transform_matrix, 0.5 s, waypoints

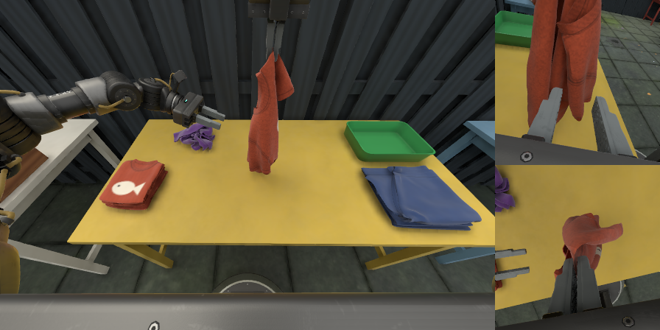R 576 -58 1291, 17 0 -99, -6 -100 -1, 3. L 567 89 1113, -19 -93 -32, -98 20 0, 35. Base. Camera 128 0 1418, 65 0 -76, 0 -100 0
right matrix: 0.983 -0.062 0.172 0.576 -0.062 -0.998 -0.002 -0.058 0.172 -0.009 -0.985 1.291; gripper: 0.003
left matrix: -0.066 -0.980 -0.187 0.567 -0.311 0.198 -0.930 0.089 0.948 -0.003 -0.318 1.113; gripper: 0.035
base: 0.000 0.000 0.000

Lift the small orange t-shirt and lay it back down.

right matrix: 0.971 0.166 0.173 0.576 0.170 -0.986 -0.006 -0.059 0.169 0.035 -0.985 1.292; gripper: 0.006
left matrix: -0.097 -0.951 -0.295 0.565 -0.293 0.310 -0.904 0.063 0.951 -0.001 -0.309 1.100
